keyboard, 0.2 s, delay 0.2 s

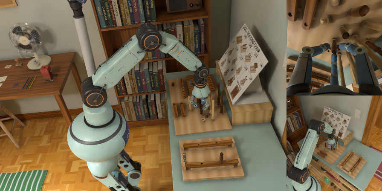R 173 1082 1181, 0 100 1, 100 0 1, 29, tips 0 -22 147, 20 11 146, -20 11 147. Base. Camera 1165, -9 63 77, 99 15 0

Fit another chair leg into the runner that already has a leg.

> x10 thumb 0 5 1 index -4 -2 0 middle 5 -3 0
